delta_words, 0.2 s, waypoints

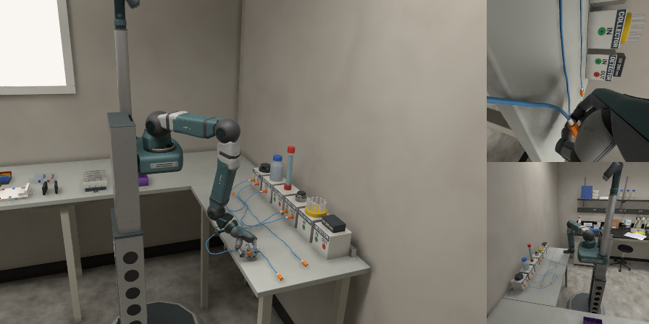R 65 878 1302, 19 66 -72, 97 0 25, 0, tips 19 39 103, 20 51 104, 6 45 64. Camera 897, 1 34 94, 100 -4 0

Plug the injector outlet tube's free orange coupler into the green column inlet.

R right 19 up 19 away 7 ccw 2t501514493i503489494m500500498
